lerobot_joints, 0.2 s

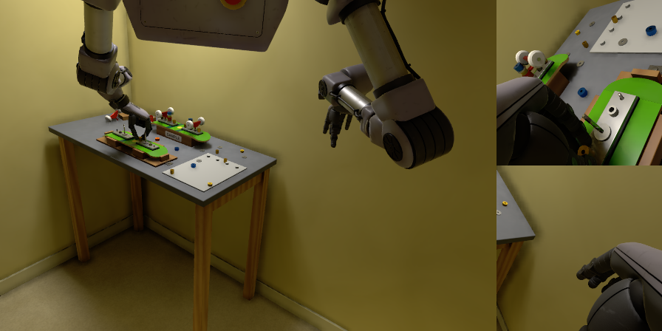R joints -36 30 139 9 -65 24, 307 -329 1006, 0 0 -100, 100 0 0, 96, tips 15 -12 123, 26 105 124, 5 106 125, -16 106 122, -40 102 103. L joints 26 20 54 55 -73 -80, 525 365 847, 0 0 -100, -49 87 0, 9, tips 16 -34 125, 21 -58 126, 5 -58 125, -12 -41 57, -27 -39 52. Torso joints 764. Base. Camera -693 -130 1348, 90 4 -43, 9 -99 8
{"right_j1.pos": -35.6, "right_j2.pos": 29.6, "right_j3.pos": 139.2, "right_j4.pos": 9.4, "right_j5.pos": -64.7, "right_j6.pos": 24.5, "right_grip.pos": 100, "right_thumb_x.pos": 15.0, "right_thumb_y.pos": -12.0, "right_thumb_z.pos": 123.1, "right_index_x.pos": 25.9, "right_index_y.pos": 105.4, "right_index_z.pos": 124.4, "right_middle_x.pos": 5.0, "right_middle_y.pos": 106.3, "right_middle_z.pos": 125.3, "right_ring_x.pos": -16.1, "right_ring_y.pos": 106.2, "right_ring_z.pos": 121.7, "right_little_x.pos": -39.7, "right_little_y.pos": 102.0, "right_little_z.pos": 103.2, "left_j1.pos": 26.0, "left_j2.pos": 20.4, "left_j3.pos": 54.4, "left_j4.pos": 55.0, "left_j5.pos": -73.3, "left_j6.pos": -80.5, "left_grip.pos": 10, "left_thumb_x.pos": 15.8, "left_thumb_y.pos": -33.9, "left_thumb_z.pos": 124.9, "left_index_x.pos": 21.4, "left_index_y.pos": -58.4, "left_index_z.pos": 125.7, "left_middle_x.pos": 5.0, "left_middle_y.pos": -58.1, "left_middle_z.pos": 124.6, "left_ring_x.pos": -11.6, "left_ring_y.pos": -41.0, "left_ring_z.pos": 57.1, "left_little_x.pos": -27.4, "left_little_y.pos": -38.7, "left_little_z.pos": 52.2, "t1.pos": 763.7, "forward.pos": 0.0, "left.pos": 0.0, "turn_left.pos": 0.0}

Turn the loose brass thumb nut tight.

{"right_j1.pos": -35.7, "right_j2.pos": 29.8, "right_j3.pos": 139.2, "right_j4.pos": 9.4, "right_j5.pos": -64.6, "right_j6.pos": 24.6, "right_grip.pos": 100, "right_thumb_x.pos": 15.0, "right_thumb_y.pos": -12.0, "right_thumb_z.pos": 123.1, "right_index_x.pos": 25.9, "right_index_y.pos": 105.4, "right_index_z.pos": 124.4, "right_middle_x.pos": 5.0, "right_middle_y.pos": 106.3, "right_middle_z.pos": 125.3, "right_ring_x.pos": -16.1, "right_ring_y.pos": 106.2, "right_ring_z.pos": 121.8, "right_little_x.pos": -39.7, "right_little_y.pos": 102.0, "right_little_z.pos": 103.2, "left_j1.pos": 14.5, "left_j2.pos": 18.9, "left_j3.pos": 70.8, "left_j4.pos": 44.8, "left_j5.pos": -59.1, "left_j6.pos": -48.1, "left_grip.pos": 11, "left_thumb_x.pos": 15.8, "left_thumb_y.pos": -33.1, "left_thumb_z.pos": 123.9, "left_index_x.pos": 21.4, "left_index_y.pos": -59.9, "left_index_z.pos": 125.2, "left_middle_x.pos": 5.0, "left_middle_y.pos": -60.2, "left_middle_z.pos": 124.6, "left_ring_x.pos": -11.7, "left_ring_y.pos": -40.9, "left_ring_z.pos": 57.3, "left_little_x.pos": -27.6, "left_little_y.pos": -38.6, "left_little_z.pos": 52.3, "t1.pos": 763.7, "forward.pos": 0.0, "left.pos": -0.2, "turn_left.pos": 0.0}
